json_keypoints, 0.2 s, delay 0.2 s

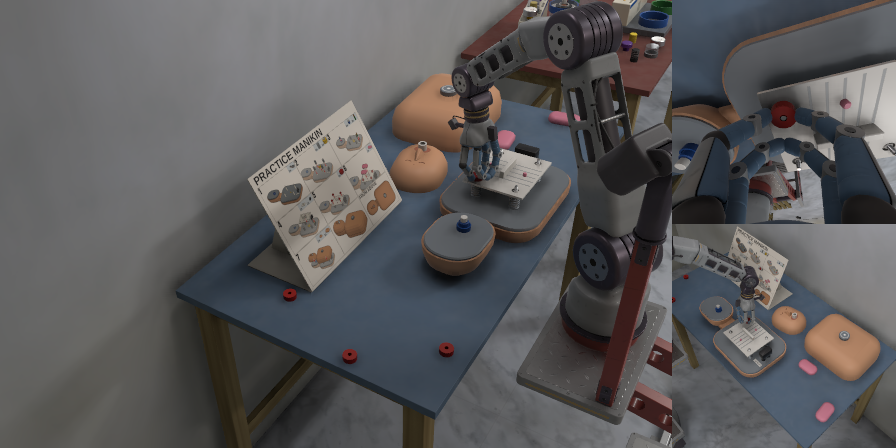R 698 -235 120, -19 3 -98, -23 -97 1, 22, tips 19 -19 147, 18 19 146, -18 5 142, -18 -5 142. Base. Camera 129 1196 1108, 47 -65 -60, -83 -55 -5
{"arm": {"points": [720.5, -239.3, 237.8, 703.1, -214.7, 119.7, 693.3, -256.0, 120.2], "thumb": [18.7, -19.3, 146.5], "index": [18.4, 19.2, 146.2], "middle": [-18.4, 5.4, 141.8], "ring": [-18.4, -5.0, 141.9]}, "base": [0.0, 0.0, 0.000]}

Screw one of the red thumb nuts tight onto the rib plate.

{"arm": {"points": [715.1, -245.4, 237.6, 718.9, -219.5, 119.6, 693.3, -229.8, 119.8], "thumb": [18.6, 3.3, 136.4], "index": [18.4, -13.5, 130.1], "middle": [-18.4, -12.7, 132.5], "ring": [-18.4, 13.3, 131.7]}, "base": [0.0, 0.1, 0.000]}
